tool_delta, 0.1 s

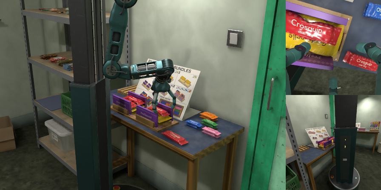R 102 612 1495, 7 100 0, 44 -3 -90, 101, tips 0 -59 152, 51 29 153, -51 29 152. Base. Camera 730, 0 34 94, 100 -1 0

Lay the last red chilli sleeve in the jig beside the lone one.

R502563521498498521501i500500500m500500500 B500500500
